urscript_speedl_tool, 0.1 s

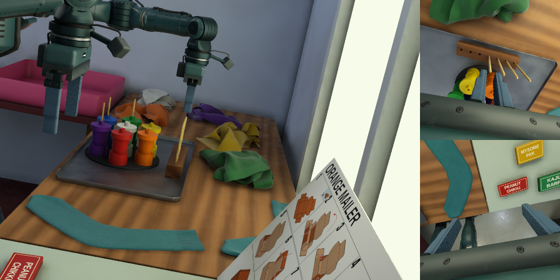R -200 259 908, 0 100 0, -4 0 -100, 110. L 3 336 1482, -1 100 -1, -2 -1 -100, 14. Base. Camera 1292, 5 27 96, 98 -18 0

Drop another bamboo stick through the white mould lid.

speedl(in_tool([0.000, 0.000, 0.000, 0.00, 0.00, 0.00]), a=5) # right
rq_move(0) # right
speedl(in_tool([-0.004, 0.003, 0.030, 0.05, -0.02, 0.00]), a=5) # left
rq_move(224) # left
set_base([0.000, 0.000, 0.00])
